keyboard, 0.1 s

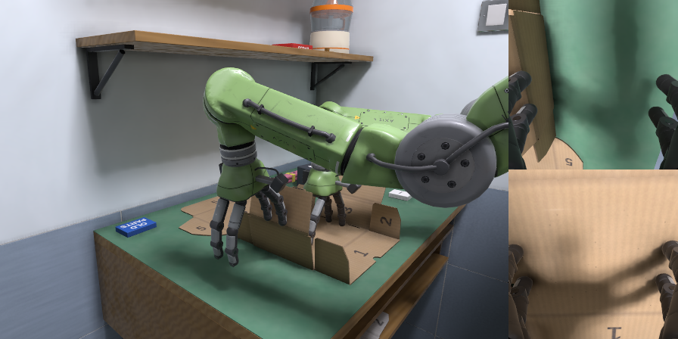R 161 351 784, -1 100 0, -66 0 -75, 126, tips 19 -75 146, 18 74 146, -18 74 147, -18 -74 147. L -1 281 597, 14 98 16, -65 22 -73, 120, tips 19 68 147, 18 -68 147, -18 -68 147, -18 68 147. Base. Camera 366, 0 26 97, 100 -1 0

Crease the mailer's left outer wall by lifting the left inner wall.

R> x9 L> d2 r19 w2 k1 j1 x18 thumb 0 -2 0 index 0 5 1 middle 0 4 1 ring 0 -4 0
